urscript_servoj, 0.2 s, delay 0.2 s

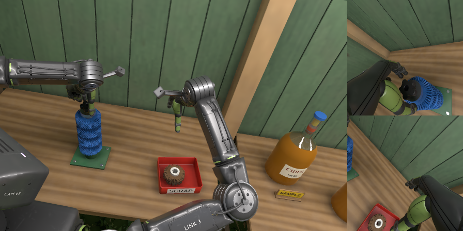R joints 105 61 -69 94 89 -88 17, 504 -305 1088, 1 0 -100, 95 30 1, 96, tips 15 -13 123, 21 106 124, 4 106 125, -13 107 122, -28 105 102. L joints 127 2 -111 75 96 -95 107, 526 9 1045, 0 -1 -100, -73 -68 1, 70, tips 14 -2 124, 24 -87 126, 6 -87 126, -10 -41 66, -21 -39 59. Torso joints 311. Base. Camera -165 -291 1674, 75 -1 -66, 12 -98 15
servoj([1.8300, 1.0587, -1.1983, 1.6488, 1.5538, -1.5308, 0.3050]) # right
rq_move(0) # right
set_thumb([0.015, -0.013, 0.123]) # right
set_index([0.021, 0.106, 0.124]) # right
set_middle([0.004, 0.106, 0.125]) # right
set_ring([-0.013, 0.107, 0.122]) # right
set_little([-0.028, 0.105, 0.102]) # right
servoj([2.2253, 0.0285, -1.9307, 1.3088, 1.6792, -1.6639, 1.8709]) # left
rq_move(68) # left
set_thumb([0.014, -0.002, 0.124]) # left
set_index([0.024, -0.087, 0.126]) # left
set_middle([0.006, -0.087, 0.126]) # left
set_ring([-0.010, -0.041, 0.066]) # left
set_little([-0.021, -0.039, 0.059]) # left
set_torso([0.311])
set_base([0.000, 0.000, 0.0000])

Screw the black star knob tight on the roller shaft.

servoj([1.8300, 1.0579, -1.1985, 1.6488, 1.5533, -1.5310, 0.3061]) # right
set_middle([0.004, 0.107, 0.125]) # right
set_ring([-0.013, 0.106, 0.121]) # right
set_little([-0.028, 0.104, 0.103]) # right
servoj([2.2242, 0.0213, -1.9261, 1.3108, 1.6809, -1.6653, 1.8785]) # left
rq_move(78) # left
set_thumb([0.014, -0.005, 0.124]) # left
set_index([0.024, -0.088, 0.125]) # left
set_middle([0.006, -0.088, 0.126]) # left
set_ring([-0.010, -0.041, 0.065]) # left
set_base([0.000, 0.000, -0.0001])
